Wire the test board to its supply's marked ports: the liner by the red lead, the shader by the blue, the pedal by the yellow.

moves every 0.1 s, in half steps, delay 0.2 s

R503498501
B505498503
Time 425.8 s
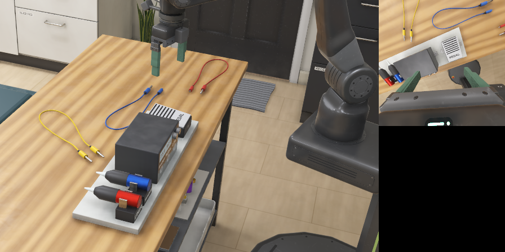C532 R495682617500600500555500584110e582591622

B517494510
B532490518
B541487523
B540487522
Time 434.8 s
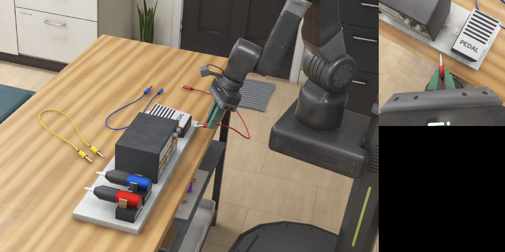C532 R527725613467594493476499597012e581587628

R498504460498526501500
R494506441499538498500
R487512429499546498500
R477520432500544500500
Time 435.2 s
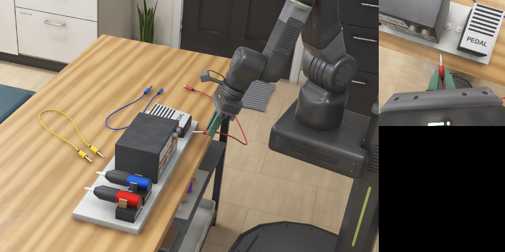C532 R526727601467594500502500600012e581589620

R466522448500538500500
R462522466500526500500
R468518481498518501500
R482508492
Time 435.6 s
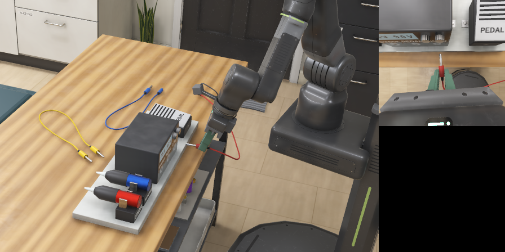C532 R519732591468594509526500597012e576595608

hold
R501498502
hold
hold
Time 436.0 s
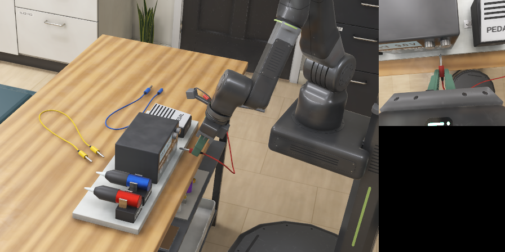C532 R518732590468594509528500596012e574597606

hold
hold
hold
hold
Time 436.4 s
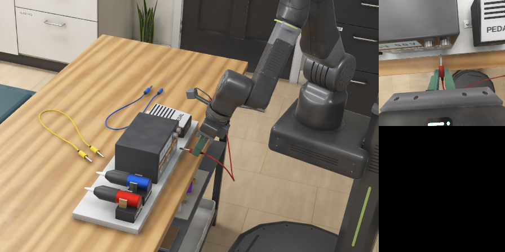C532 R518732590468594509528500596012e574597606

hold
hold
R494500506502502499500
R488500511
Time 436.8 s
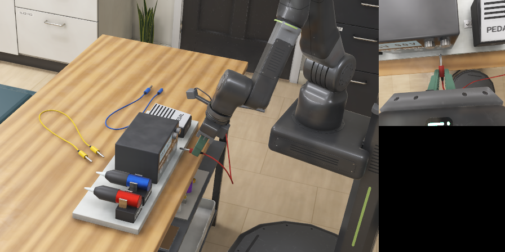C532 R518732590468594509528500596012e574597606

R484500512
R483500510
R481500507
R481498507
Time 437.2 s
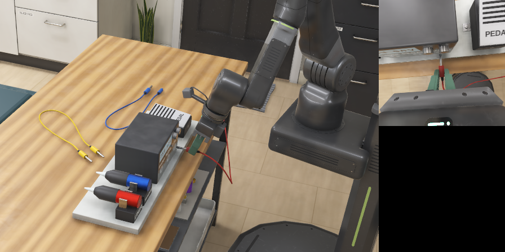C532 R515732592468594510529500596012e572597607

R479498508
R480498509
R477498509
R477500509
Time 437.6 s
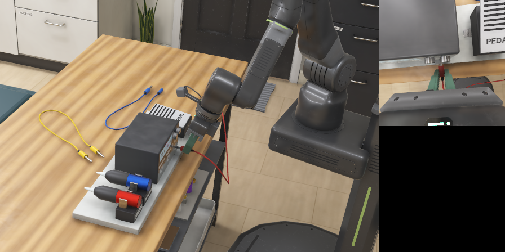C532 R511732593469594510529500596012e570598608

R473500509
R469498511
R475498510
R485498506
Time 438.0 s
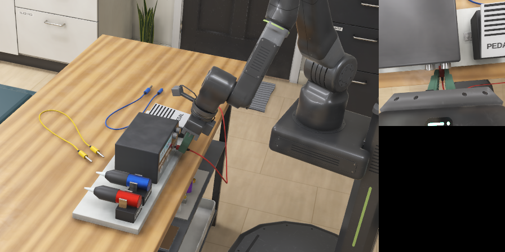C532 R507732594469595510529499596012e568599608

hold
hold
R497498502
R504498500
R507498500
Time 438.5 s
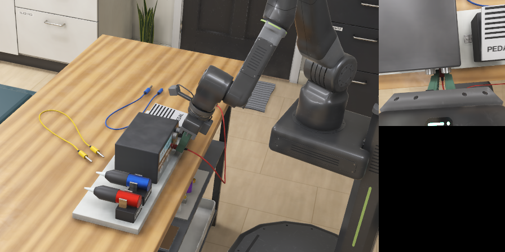C532 R507732594469595510529499596012e568599608

hold
hold
R503498501
R503498501500500500500
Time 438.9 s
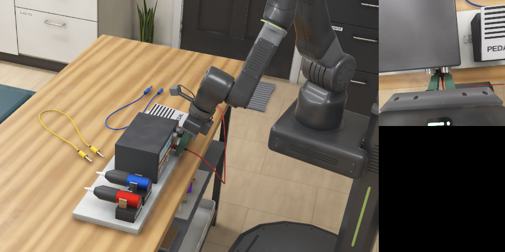C532 R507733594468594510529500596012e568599608

hold
hold
R501498502
hold
hold
